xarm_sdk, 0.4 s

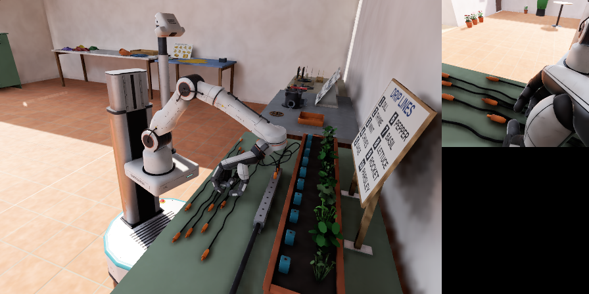R 578 -47 823, 18 -48 -86, -93 -37 1, 5, tips 24 47 155, 25 86 157, 9 61 105, -14 57 94, -30 56 84. Base. Camera 1108 -687 1420, -60 68 -43, 74 67 3
arm.set_servo_cartesian([578.2, -47.0, 823.4, 179.2, -31.0, -67.8])
arm.set_gripper_position(32)
arm.move_thumb(24.3, 47.3, 154.9)
arm.move_index(25.1, 86.3, 156.5)
arm.move_middle(8.9, 61.3, 105.5)
arm.move_ring(-13.7, 56.9, 93.8)
arm.move_little(-29.8, 55.8, 84.4)
base.move(0.0, 0.0, 0.0)

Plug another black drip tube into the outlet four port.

arm.set_servo_cartesian([589.5, -71.4, 821.5, 180.0, -31.2, -68.1])
arm.set_gripper_position(31)
arm.move_thumb(24.6, 46.5, 154.7)
arm.move_index(24.8, 86.3, 156.5)
arm.move_middle(8.7, 61.6, 105.2)
arm.move_ring(-13.8, 56.9, 92.8)
arm.move_little(-29.5, 55.8, 84.6)
base.move(-0.1, -0.1, 0.0)
